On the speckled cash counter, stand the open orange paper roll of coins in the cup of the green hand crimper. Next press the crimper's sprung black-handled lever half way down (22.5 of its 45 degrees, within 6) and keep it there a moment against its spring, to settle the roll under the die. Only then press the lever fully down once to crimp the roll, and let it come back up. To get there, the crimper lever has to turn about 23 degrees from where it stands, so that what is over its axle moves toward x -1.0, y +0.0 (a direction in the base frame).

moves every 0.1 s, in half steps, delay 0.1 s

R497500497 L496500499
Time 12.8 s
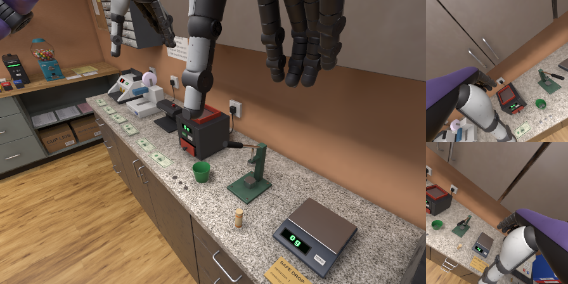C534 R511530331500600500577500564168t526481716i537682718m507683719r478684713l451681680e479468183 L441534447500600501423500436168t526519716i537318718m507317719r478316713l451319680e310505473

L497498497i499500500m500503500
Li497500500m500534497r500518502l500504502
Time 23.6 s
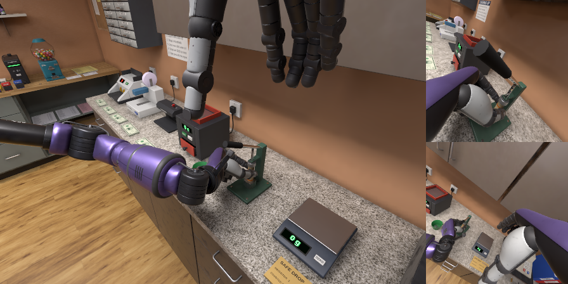C534 R511530331500600500577500564168t526481716i537682718m507683719r478684713l451681680e479468183 L531649418581553527534497406008t525445717i528400719m512421609r482425598l461427589e377608414

L499510499
L499508499
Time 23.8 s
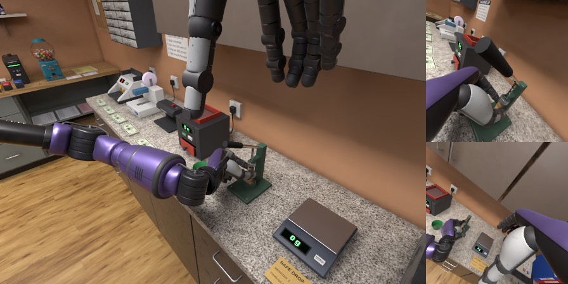C534 R511530331500600500577500564168t526481716i537682718m507683719r478684713l451681680e479468183 L531649418581553527534497406008t525445717i528400719m512421609r482425598l461427589e377609414

L497508497
L494506497
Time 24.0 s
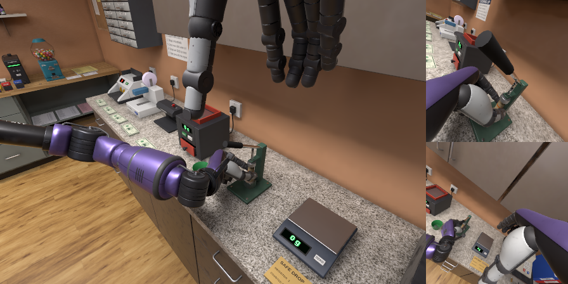C534 R511530331500600500577500564168t526481716i537682718m507683719r478684713l451681680e479468183 L532651418581553527534497406008t525445717i528400719m512421609r482425598l461427589e377609413

L496508499
L497508500
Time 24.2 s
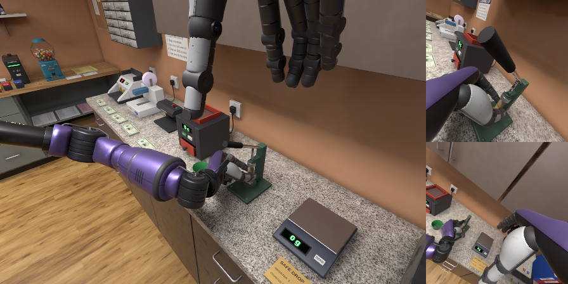C534 R511530331500600500577500564168t526481716i537682718m507683719r478684713l451681680e479468183 L531652417581553527534497406008t525445717i528400719m512421609r482425598l461427589e376610413

L499508499
L497506497
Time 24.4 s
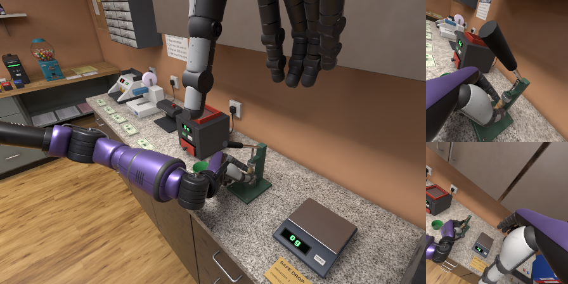C534 R511530331500600500577500564168t526481716i537682718m507683719r478684713l451681680e479468183 L531653418581553527534497406008t525445717i528400719m512421609r482425598l461427589e376611412

L497506497
L496508499
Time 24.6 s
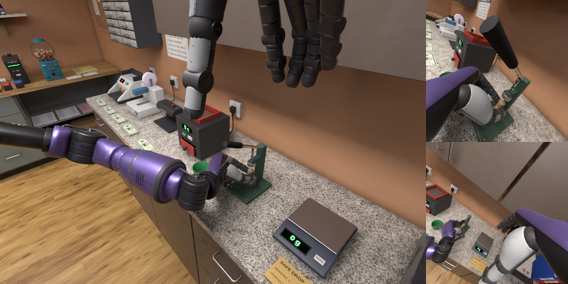C534 R511530331500600500577500564168t526481716i537682718m507683719r478684713l451681680e479468183 L531655418581553527534497406008t525445717i528400719m512421609r482425598l461427589e376611412

L496510499
L497508500e508496489
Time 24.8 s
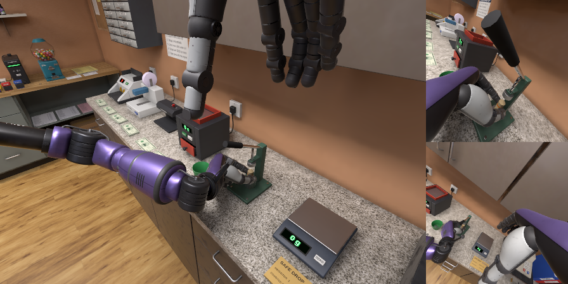C534 R511530331500600500577500564168t526481716i537682718m507683719r478684713l451681680e479468183 L531656418581553527534497406008t525445717i528400719m512421609r482425598l461427589e376612412

L499504499
hold
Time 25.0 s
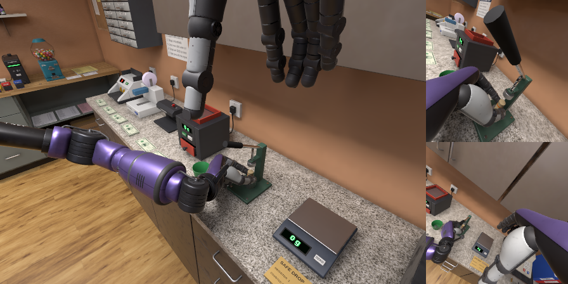C534 R511530331500600500577500564168t526481716i537682718m507683719r478684713l451681680e479468184 L531657418581552527534497406008t526445717i528400719m512421609r482425598l461427589e376612412

L497496500500500500500
R499500499
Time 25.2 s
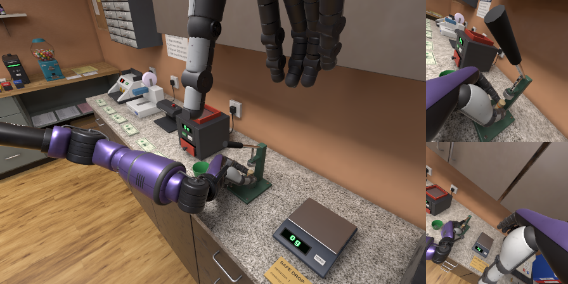C534 R510530331500600500577500564168t526481716i537682718m507683719r478684713l451681680e479468184 L531657418581552527534497406008t526445717i528400719m512421609r482425598l461427589e376611412

L499498499
hold
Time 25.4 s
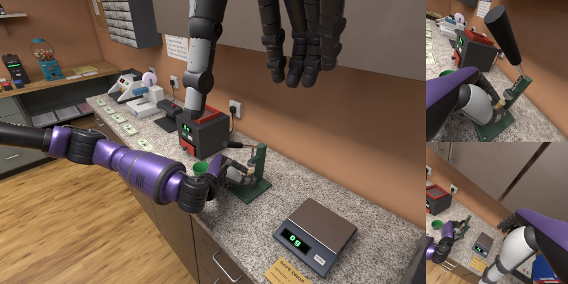C534 R511530331500600500577500564168t526481716i537682718m507683719r478684713l451681680e479468183 L531656418581552527534497406008t526445717i528400719m512421609r482425598l461427589e376611412

hold
hold
